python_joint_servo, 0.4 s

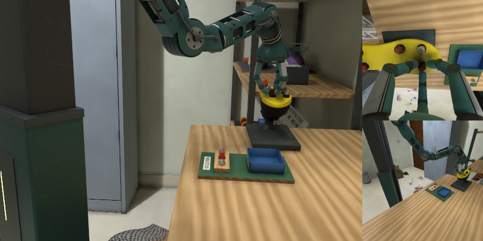R joints 14 29 81 14 -66 159, 618 -107 1007, 12 -2 -99, -99 -11 -12, 23, tips 0 -20 152, 17 10 152, -17 10 153. Torso joints 814. Base. Camera -434 -690 1207, 71 66 -25, 68 -73 1
arm.servo_j([0.243, 0.510, 1.421, 0.249, -1.153, 2.773])
arm.gripper.move(0.023)
arm.move_thumb(0.000, -0.020, 0.152)
arm.move_index(0.017, 0.010, 0.152)
arm.move_middle(-0.017, 0.010, 0.153)
torso.move(0.814)
base.move(0.000, 0.000, 0.000)

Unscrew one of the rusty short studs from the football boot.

arm.servo_j([0.215, 0.498, 1.440, 0.117, -1.123, 2.969])
arm.move_middle(-0.017, 0.010, 0.152)
